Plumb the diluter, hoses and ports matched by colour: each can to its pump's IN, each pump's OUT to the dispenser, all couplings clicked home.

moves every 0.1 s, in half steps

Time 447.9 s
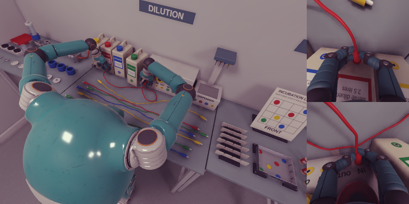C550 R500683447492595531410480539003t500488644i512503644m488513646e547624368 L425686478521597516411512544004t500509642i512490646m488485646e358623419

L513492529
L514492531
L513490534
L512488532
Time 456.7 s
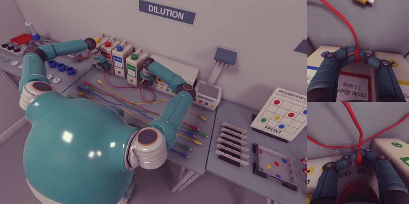C550 R500684447492595531410480539005t500488643i512505645m488516646e547624367 L425685478522596517411512543006t500510643i512487647m488487646e357622419

Rt500490502i500517502m500505500 Lt500512503i500493500m500493501
R497496499t500489503i500518503m500504500 L500500500t500512503i500493500m500492502
R494488492t500495501i500517503 L497498495t500506501
R489476481500504500500i500516503 L496494491500498500500t500501500i500498500m500498500
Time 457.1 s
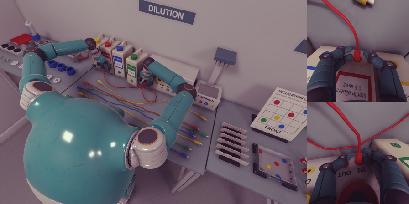C550 R500682446492595531410480539026t500478646i512522647m488521647e548624367 L425685478521596517411512543025t500522646i512480647m488479647e357622419

R494468468498508501500t500501500i500503500m500499500 L496490491498494501500m500501500
R511460451498520501500i500496500 L494486487498484501500i500501500
R534458440496532502500 L494482483498476501500m500501500
R562468438495540503500 L493480479496470500500
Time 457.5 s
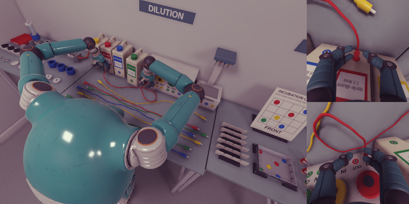C550 R504674435497595530419480555024t500479646i512521647m488520647e554619363 L424681475518596519406512530024t500521646i512480647m488480647e355620417

R581484443495544503500 L494480477496466500500e491478495
R589496450495546503500e554486449 L492482477495464503500
R589498454492548502500 L492482477495464503500
R587500455492548502500 L492484477496466500500
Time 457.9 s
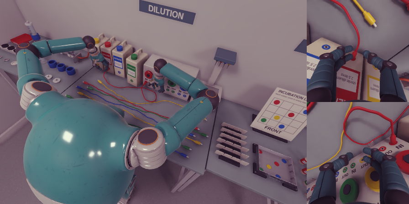C550 R523673424505597526444482580023t500479646i512520647m488520647e566616352 L422677470512597520401511504023t500521646i512481647m488480647e353616416

R585502454495546503500 L493488475496466500500
R586500456495546503500 L493490475494464501500
R586500456494546501500 L493490475495464503500
R584500457494546501500 L493494475496464502500
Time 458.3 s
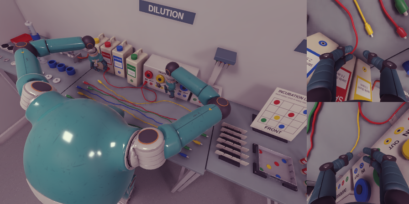C550 R542673414511598519475484595023t500479646i512520647m488520647e574615341 L420675465506598520403510477023t500521646i512481647m488480647e352614416

R584500457494546501500e525486453 L493496475496464500500
R584500457495546503500e523484454 L495500474494466501500
R585498459495546503500 L494502472495466503500
R588502457492546502500 L495510474496464502500
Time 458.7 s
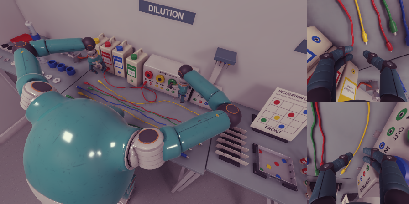C550 R561673405514598510509488599023t500479646i512520647m488520647e579613330 L418675459500598518412508452023t500521646i512481647m488480647e352613415

R590498456494546501500 L494512477496464500500
R592500455494546501500 L494520478494464501500
R594500455494546501500 L496524482495464503500
R597506453495546503500 L497530488496464502500
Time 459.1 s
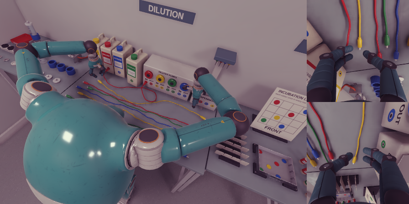C550 R581673394514599500543493590023t500479646i512520647m488520647e583612321 L417679454494599514429506430023t500521646i512481647m488480647e352615416

R597514453496544502500 L499532494496466500500
R583530460496534500500e505502473 L498530496496476500500
R561544470497520499500 L499526498498486501500
R535546481497508499500 L500520500
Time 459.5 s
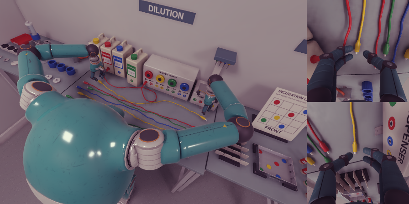C550 R597680386513599495561496579023t500479646i512520647m488520647e584613315 L417685454492599511441504420023t500521646i512481647m488480647e354618417

R514542491500502500500 L500516500500498500500
R502528499 L500508500
R500514500 L500504500
R500506500
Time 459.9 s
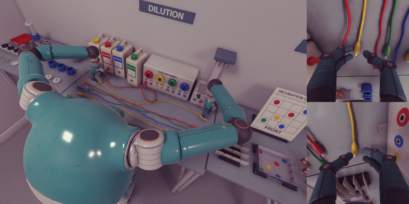C550 R598685386513599495562496579023t500479646i512520647m488520647e584616315 L417687454492599511441504419023t500521646i512481647m488480647e354619417

hold
hold
hold
R492506497500506500500 L500508504500512500500
R486510493500510500500 L500514509500522500500
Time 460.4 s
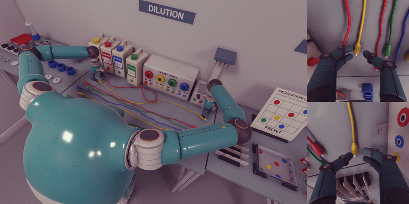C550 R597686386513599495563496578023t500479646i512520647m488520647e584616315 L417688454493599511438504421023t500521646i512481647m488480647e354619417

R489518494498510501500 L501520506500518500500
R495520498500506500500 L501520502500508500500
R498520501 L500518500
R500516500 L500514500
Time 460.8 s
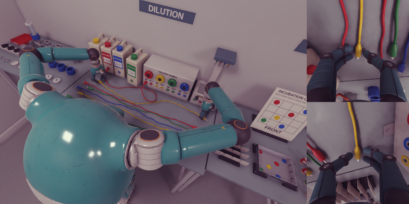C550 R596690385513599494567496574023t500479646i512520647m488520647e584618315 L417692455494599512432504427023t500521646i512481647m488480647e354621417

hold
hold
hold
R500504500 L500504500
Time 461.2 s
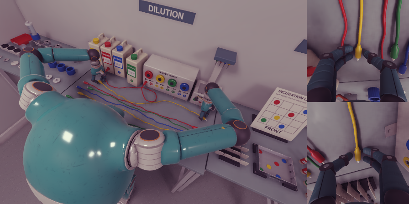C550 R596691385513599494567496575023t500479646i512520647m488520647e584618315 L417693455494599512432504427023t500521646i512481647m488480647e354622417

R500508500 L500508500
R500508500 L500508500
R500506500 L500506500
Li500499500
hold
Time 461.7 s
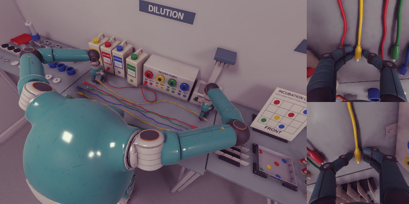C550 R596692385513599495567495574023t500480646i512520647m488520647e584619315 L417694455493599512432504427023t500521645i512480647m488480647e354622417

hold
R502506499t500505500i500495500m500495500 L502506499t500496500i500505500m500506500
Le501494502
Rt500505500i500495500m500495500 Lt500496500i500505500m500506500
R500508500t500505500i500495500m500495500 Lt500496501i500505500m500506500
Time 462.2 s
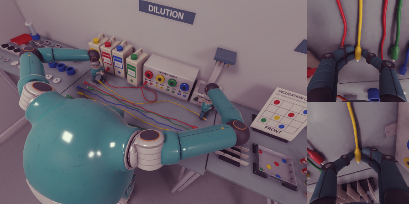C550 R596692385513599495567495574015t500484646i512517647m488515647e584619315 L417694454493599512432504427015t500517645i512484647m488486647e354621417

Rt500505500i500495500m500495500 Lt500496501i500505500m500506500
Rt500500499i500495500m500499500 Lt500501500i500505500m500501499
Rt500506497i500495498m500495498 Lt500494497i500505498m500506497
Rt500519491i500486494m500485493 Lt500481492i500515494m500516493
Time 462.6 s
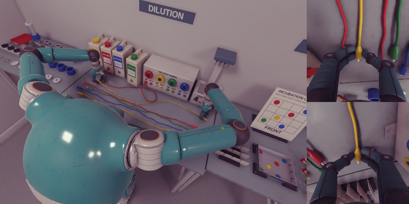C550 R596692385513599495567495574012t500485645i512515647m488514647e584619315 L417694455493599512432504427012t500517645i512487647m488488647e355621417

Rt500530484i500479490m500477489 Lt500469484i500523488m500525488
Rt500532481i500476488m500475487 Lt500467481i500525487m500527486
R499502498t500530482 L500502500
R498496501 L500496500
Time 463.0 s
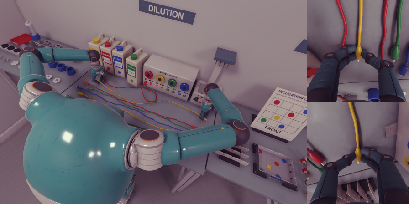C550 R596692385513599495567495574008t500488644i512514646m488513646e584619315 L417694454494599512432504427008t500514645i512488646m488490646e354621417

R498482501 L500480500m500526487
R496466502t500526485i500477490m500476489 L501464497
R496458502t500521489i500482492m500481491 L505458496
R495462504t500520490i500482493m500482492 L505462496
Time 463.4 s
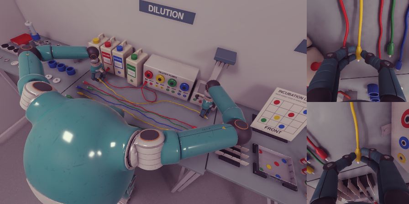C550 R595686385513599495567495575008t500488644i512514646m488513646e584616315 L418687454494599512432504427008t500514645i512488646m488490647e354618417

R497476503 L503476497
hold
R500500500
hold
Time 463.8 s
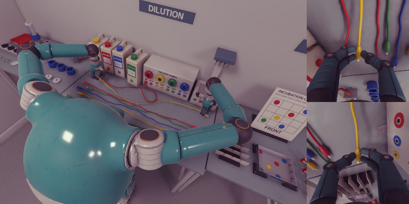C550 R595682386513599494567496575008t500488644i512514646m488513646e584615315 L418684454493599512432504427008t500514645i512488646m488490647e354617417

R503498501 L502498499
R512488501500496500500 L512488497500504500500
R522474501500490500500e499482498 L526474490500508500500
R529466500500478500500 L543466483500514500500
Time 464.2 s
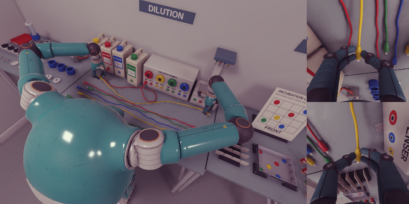C550 R598678386513599495562495578008t500488644i512514646m488513646e584613315 L422680452494599512429504430008t500514645i512488646m488490647e355616418

R531466501500466500500 L559466475502522499500
R525474502503458501500 L575476467502528499500
R520482500503454501500 L587482464502530499500
R513494499502452499500 L591492463501532497500
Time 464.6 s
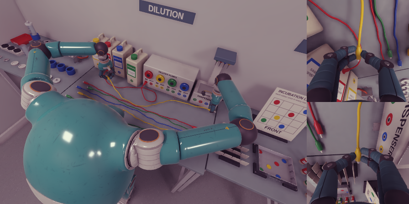C550 R603673386514599501535494594008t500488644i512514646m488513646e584611312 L438675446498599515416506446008t500514645i512488646m488490647e365617422

R507500501502450499500 L592500462501532497500e566510524
R504502500503452501500 L589504463501532497500e569508521
R502502499503452501500 L587502464503532497500
R501504497503450501500 L584504463504532498500
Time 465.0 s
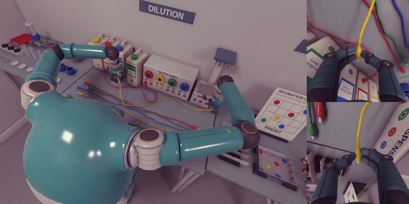C550 R604673386512599508498492600008t500488644i512514646m488513646e585610309 L458675438503599516406508468008t500514645i512488646m488490647e379619427

R504504498503450501500 L585502465504530498500
R506502499503452501500 L585502465501530497500
R504504500503452501500 L585502465501532497500
R504502498503452501500 L585504465503532497500
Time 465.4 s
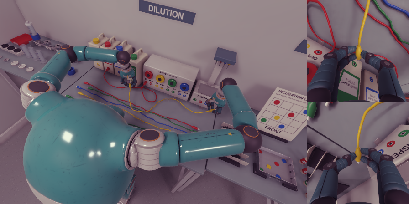C550 R605674386508599514463490592008t500488644i512514646m488513646e585611306 L476676430508598516401510491008t500514645i512488646m488490647e395622429

R504502498502452499500 L585502465503532497500
R504502500502452499500 L585502465504532498500
R504504500503450501500e500498496 L589502463504532498500
R504504500503450501500 L591504463501530497500
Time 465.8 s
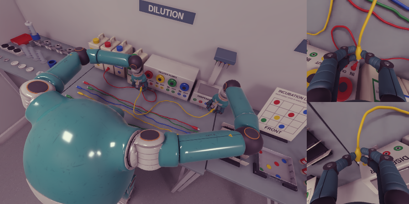C550 R606674386503598518432489573008t500488644i512514646m488513646e585611304 L496676422513598515402511515008t500514645i512488646m488490647e412623428

R504504500503450501500 L594504465503530497500e581496480
R505510506503450501500 L598510479503532497500
R510516513503454501500 L599516494503530497500
R512522521502466499500t500519490i500481491 L584524521501522497500
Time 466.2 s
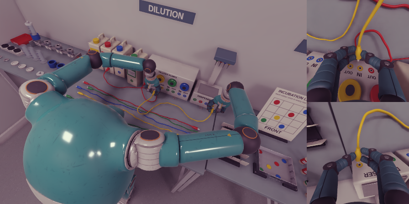C550 R607677388496598520412488545008t500488644i512514646m488513646e585613306 L517679419518598513408512537008t500514645i512488646m488490647e430623422

R512524525502480499500 L565528541502512499500
R511522524 L540526543502506499500
R508516516500498500500 L521518536
R502510510 L510510526
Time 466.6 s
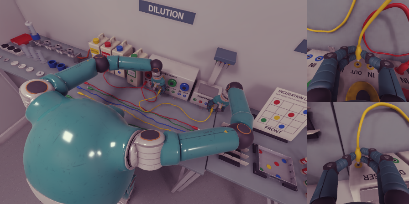C550 R609681393495598520409488540008t500488644i512514646m488513646e585617311 L525684427518598513409512541008t500514645i512488646m488490647e439626417

R503506505 L504506514
R502502504 L503504505
hold
hold
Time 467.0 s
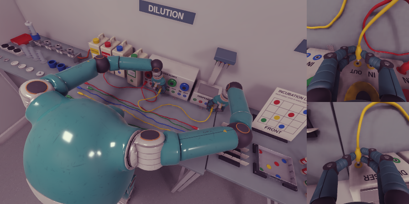C550 R609682393495598520409488540008t500488644i512514646m488513646e585618312 L525685428519597513409512541008t500514645i512488646m488490647e440626417

hold
hold
hold
hold
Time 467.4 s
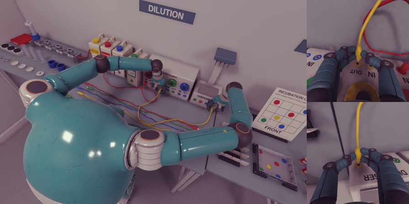C550 R609682393495598520409488540008t500488644i512514646m488513646e585618312 L525685428519597513409512541008t500514645i512488646m488490647e440626417

hold
hold
R501500502500496500500 L502500504
R503500503500494500500 L503500507500502500500
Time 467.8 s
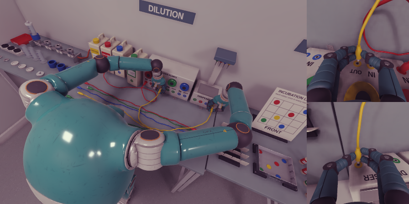C550 R610682393495598520408488538008t500488644i512514646m488512646e585618313 L525685429519597513409512541008t500514645i512488646m488490647e440626417

R504500505 L504498509500504500500
R503500505499498498500 L505500511
R503502507 L504502509
R503504507 L504504509
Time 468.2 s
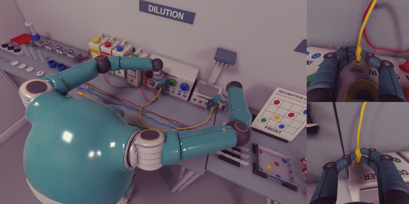C550 R610682395496598519408489537008t500488644i512514646m488512646e584618314 L526685431519597512410512542008t500514645i512488646m488490647e441626416

R503506507 L504504509
R503506507 L503504507
R503504505 L503502505
R501502506 L503502505
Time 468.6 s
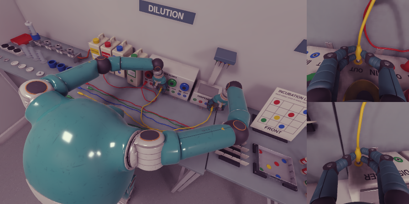C550 R611683396496598519408489537008t500488644i512514646m488513646e584619316 L527685432519597512410512542008t500514645i512488646m488490647e442626415

R503500505 L503500507
R503498505t500521490i500480490m500480490 L502498508
R504498509t500523488i500478489m500478489 L503496512
R504498514t500526485i500476487m500475487 L503498516
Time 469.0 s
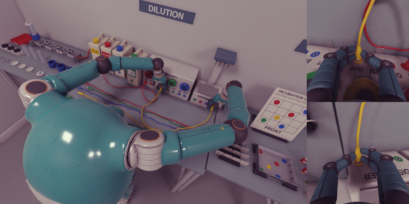C550 R611682396495598519408489537008t500488645i512513646m488512646e584619317 L527685432519598512410512542008t500514645i512488646m488490647e442626415

R506498517t500528484i500475487m500475487 L505500520502500499500
R507500519 L505500524
R506500517 L504502522
R506500517 L504502522
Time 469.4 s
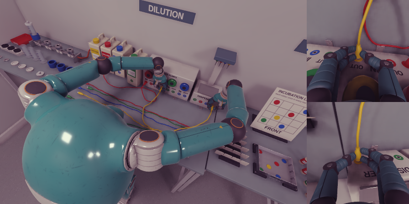C550 R611682397495598518408489537007t500488645i512513646m488512646e583620320 L528685434519597512411512543006t500513644i512488646m488490647e443626414

Lt500471483m500527485
L502504519
hold
hold
R502502508t500515493i500487494m500487494 L500502509t500485493i500513495m500514494
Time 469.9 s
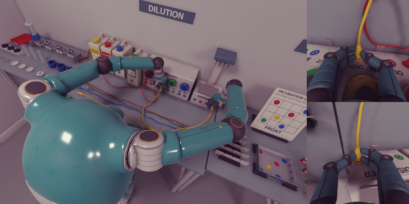C550 R612682398495598518408489537007t500488644i512513646m488512646e583620320 L528685434519597512411512543006t500513644i512488646m488490647e443626414

R500502500t500499500i500500501m500500501 L498500501t500499500i500501500m500501500
R499502498t500498500i500502500m500502500 L500502500t500501500i500499500m500499500
R499502498504500500500t500498500i500503500m500503500 L499502498502498499500t500502500i500497500m500498500
R497506495508504498500t500498499i500503499m500503499 L496506495504496498500t500503499i500497499m500497499
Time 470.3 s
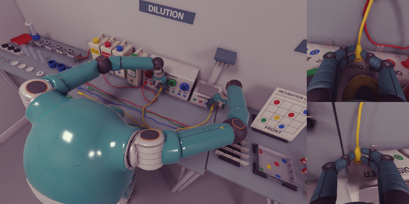C550 R611682398496598520408488537012t500485645i512515646m488514646e584620318 L527684434519597513410512542011t500515645i512486647m488488647e442626415

R493508490511506495500t500498500 L494508492505494497500i500497500
R493506490509504496500 L496508491505496497500t500502500i500498500
R494504492507504497500i500499500m500501500 L497504495505496497500m500499500
Ri500499500 L498504496
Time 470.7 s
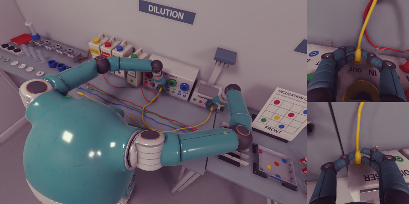C550 R610683396500596527409489539016t500483645i512517645m488516646e585619310 L527686432521596518409512540016t500518644i512484646m488485647e440627416

hold
Lt500498500
hold
Rt500503501i500498501m500498501 Lt500499501i500504500m500505500
R502498499499500503500m500497501 L500500500498502501500t500503501m500501500
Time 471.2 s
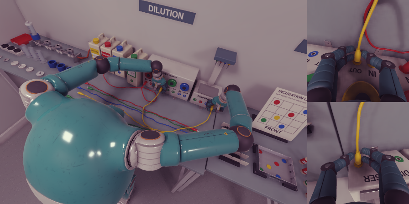C550 R610684395500596527409489540015t500483645i512516646m488516646e585619310 L526686432521596518409512539015t500517645i512484646m488485647e440627416

Rt500499501i500497501 L499502498i500505500
R500500500501500502500t500498500i500496501m500501500 Li500505500e500492500
R500500500502500499500i500495500m500500499 Li500505500
R500500500502500499500i500494500 L500498500502500499500i500505500
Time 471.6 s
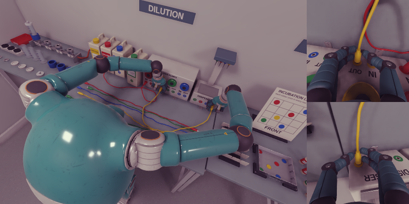C550 R610683395499596527409488540014t500483646i512512647m488516647e585619310 L526686431521596517409512540015t500520645i512490647m488485647e440626416

Ri500494500 Li500505500
R500500500i500494500 Li500505500
R502498499i500494499 L501498502i500505500
R503498501i500493499 L500498504i500506500
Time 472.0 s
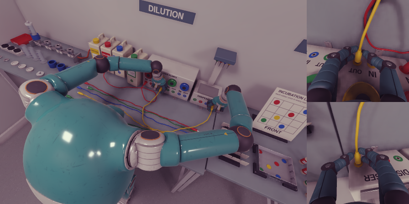C550 R610683395499596528409487539012t500482646i512507648m488516646e585619310 L526686431521596518409512540013t500520645i512494647m488485647e440626416

R504498505t500502499i500495499m500501500 L501498506t500499500i500502499m500502499
R505498511t500520491i500485492m500487495 L500500513t500483494i500513493m500514495
R505498515t500534480i500473483m500475488 L503500521t500467482i500526484m500527487
R506498522t500544467i500463473m500466480e497496521 L504500527t500456468i500536474m500536478
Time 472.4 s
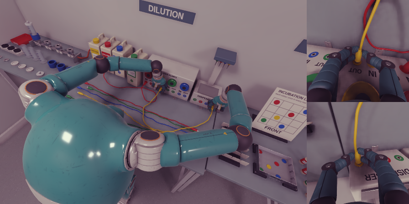C550 R611683396499596527409488540006t500486645i512505647m488513645e585619311 L527686432521596517409512540007t500517645i512497646m488488646e440626416

R506498528 L504500533
R509498533t500540469i500466475 L505502540
R512502532 L505502544t500461470i500533476
R510502531t500538471i500465475 L504502542t500461471
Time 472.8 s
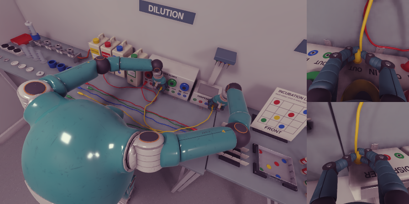C550 R611682397498597526409488540002t500489643i512504646m488512645e584619314 L527686433521597516410513541003t500514643i512499645m488488646e441626415

hold
hold
R505502520 L501502526
R502502510 L500502513
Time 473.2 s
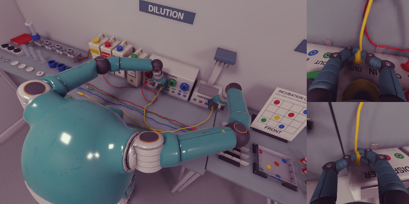C550 R611682397499596526409488540002t500489643i512504646m488512645e584619314 L527686433521596516410513541003t500514643i512499645m488488646e441626415

R501502502 L500502504
R499500498 L499502498503498501500
R499500498 L498500496
L498500496
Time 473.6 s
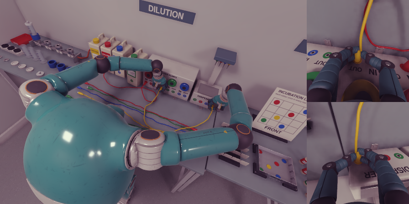C550 R611682397499596528409488539002t500489643i512505646m488512645e585618311 L527686433521596518409512540003t500514643i512499645m488488646e440626416

Rt500535475i500468478m500471484
R499500498t500531480i500471482m500475487
Rt500528483i500474484m500477489
hold
Rt500530481i500472483m500476488 Lt500462472i500532477
R499502498t500522488i500481489m500483492 L498500496t500470481i500522485m500527485
R500502500t500505498i500499497m500496499 L499500498t500489496i500500497m500508496
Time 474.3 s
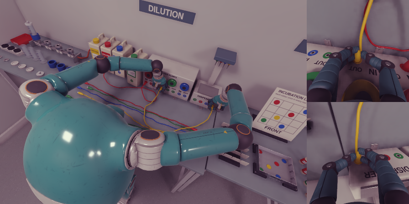C550 R611682397499596528409487540004t500488643i512507647m488512645e585618311 L527686433521596518409512540005t500514643i512497645m488487646e440626416

Rt500492502i500512500m500506501 Lt500505502i500484501m500495500
Rt500491502i500513499m500508501 Lt500507502i500484501m500493500
R499500498t500490502i500512500m500508501 L499498494t500508503i500485501m500493501
R498496496t500495501i500506500m500504501 L497494488t500505502i500493501m500496501
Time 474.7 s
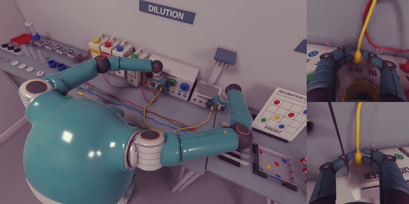C550 R611683396499596528409488540024t500479645i512520646m488520646e585618311 L527686432520596518409512540024t500521646i512480647m488480647e440626416

R497492493500502500500t500499500i500501500m500501500 L492486477500498500500t500501500i500498500m500499500
R494488487500506500500i500499500m500499500 L481476465500496500500i500501500
R492482482498514501500t500501500 L466464450498486501500
R487478477498524501500 L445458444496476502500i500501500
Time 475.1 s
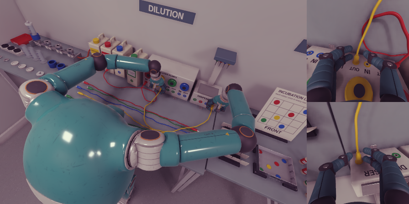C550 R610679393501596527412488546024t500479645i512520646m488520646e585616308 L521680423519596519406512533024t500521645i512480647m488480646e436624419

R482476475498532501500 L418462456496468500500i500501500e440480532
R478478471496538502500 L393472479494464501500e420484537
R475480470496540502500 L379486505495460503500
R471482471497542503500 L377496526495458503500
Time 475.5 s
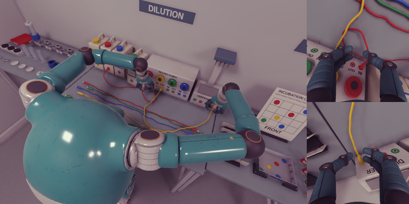C550 R605675387507597524429488569023t500479645i512520646m488519646e586611301 L498674420514597521401513506023t500521645i512480647m488480646e420621426

R469486470497544503500 L377502535495458503500
R469488470495544503500 L377502535493456503500
R468490473495544503500 L379500534495456503500
R466494474497546503500 L380500536495456503500e393490501
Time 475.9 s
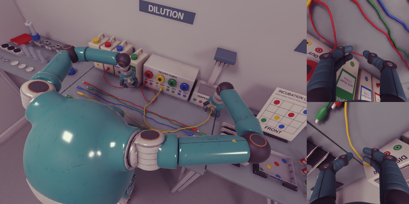C550 R598673381512598518456489589023t500479645i512520646m488519646e585608296 L471674428506598521404512474023t500521645i512480647m488480646e397622429

R463498473497546503500 L380500536495456503500e393486492
R465498472495546503500 L380500536495456503500e393486483
R466498474496544502500 L380500536495456503500e394484476
R464504475497544503500 L379502534494456501500
